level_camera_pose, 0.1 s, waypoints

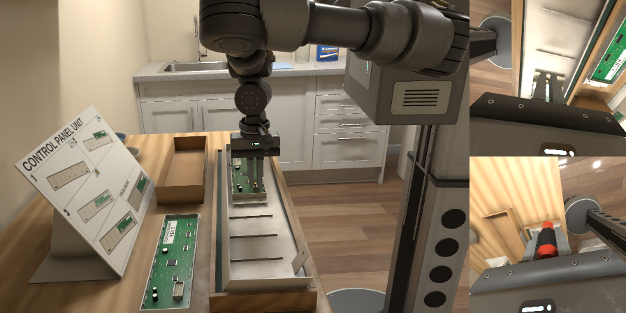R 50 236 1281, 1 100 0, 100 -1 3, 28. L 37 396 790, 1 100 0, -100 1 -3, 8. Base. Camera 516, -1 38 92, 100 3 0
R513559570501600500600499503028 L509599448501600500400501497008 B500500500

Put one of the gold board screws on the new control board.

R512559570501600500600499503000 L497599423501600500400501497005
